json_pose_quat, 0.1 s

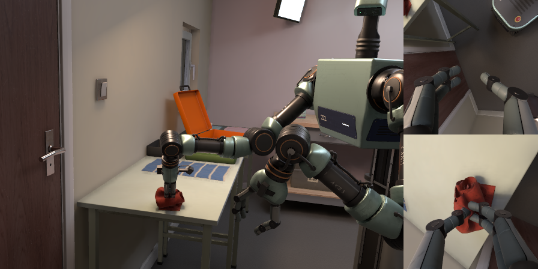R 609 -254 61, -4 -44 -90, 1 90 -44, 0, tips 0 -9 145, 12 3 145, -12 4 145. L 447 233 166, 24 -33 -91, -65 65 -40, 36, tips 0 27 145, 12 -26 146, -12 -26 147. Base. Camera 706 1040 538, -15 -97 -19, -99 15 5
{"right": {"position": [0.609, -0.254, 0.061], "rotation": [0.019, -0.012, -0.974, 0.227], "gripper": 0.000, "thumb": [0.000, -0.009, 0.145], "index": [0.012, 0.003, 0.145], "middle": [-0.012, 0.004, 0.145]}, "left": {"position": [0.447, 0.233, 0.166], "rotation": [0.052, -0.369, 0.906, -0.201], "gripper": 0.036, "thumb": [0.000, 0.027, 0.145], "index": [0.012, -0.026, 0.146], "middle": [-0.012, -0.026, 0.147]}, "base": [0.000, 0.000, 0.000]}

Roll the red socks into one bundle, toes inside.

{"right": {"position": [0.613, -0.239, 0.040], "rotation": [0.031, 0.030, -0.968, 0.248], "thumb": [0.000, 0.021, 0.124], "index": [0.012, -0.018, 0.133], "middle": [-0.012, -0.019, 0.132]}, "left": {"position": [0.447, 0.234, 0.166], "thumb": [0.000, 0.027, 0.146]}}
